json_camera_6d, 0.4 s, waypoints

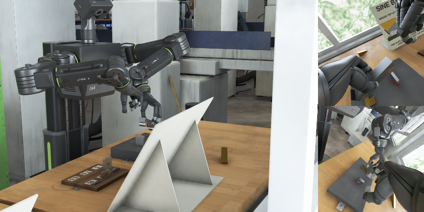R -105 24 1681, 3 97 24, 49 -23 84, 11, tips 15 22 91, 14 56 91, 6 36 62, -8 33 55, -18 33 50. L -40 61 1791, -14 98 -12, -89 -8 45, 19, tips 12 -22 104, 15 -54 106, 4 -54 105, -11 -53 102, -25 -50 92. Base. Camera 525, -1 -98 -19
{"right": {"position": [-0.105, 0.024, 1.681], "rotation": [-0.873, -0.093, 0.479, 0.487, -0.227, 0.843], "gripper": 0.011, "thumb": [0.015, 0.022, 0.091], "index": [0.014, 0.056, 0.091], "middle": [0.006, 0.036, 0.062], "ring": [-0.008, 0.033, 0.055], "little": [-0.018, 0.033, 0.050]}, "left": {"position": [-0.040, 0.061, 1.791], "rotation": [-0.430, -0.168, -0.887, -0.891, -0.079, 0.446], "gripper": 0.019, "thumb": [0.012, -0.022, 0.104], "index": [0.015, -0.054, 0.106], "middle": [0.004, -0.054, 0.105], "ring": [-0.011, -0.053, 0.102], "little": [-0.025, -0.050, 0.092]}, "base": [0.000, 0.000, 0.000]}

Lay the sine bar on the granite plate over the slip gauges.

{"right": {"position": [-0.104, 0.023, 1.682], "rotation": [-0.873, -0.093, 0.479, 0.487, -0.227, 0.844], "gripper": 0.012, "thumb": [0.015, 0.023, 0.091], "index": [0.014, 0.056, 0.091], "middle": [0.006, 0.036, 0.062], "ring": [-0.008, 0.033, 0.055], "little": [-0.018, 0.033, 0.049]}, "left": {"position": [-0.045, 0.079, 1.788], "rotation": [-0.430, -0.181, -0.884, -0.890, -0.077, 0.449], "gripper": 0.004, "thumb": [0.014, -0.051, 0.092], "index": [0.016, -0.035, 0.099], "middle": [0.003, -0.047, 0.102], "ring": [-0.011, -0.051, 0.102], "little": [-0.025, -0.049, 0.092]}, "base": [0.000, 0.000, 0.000]}
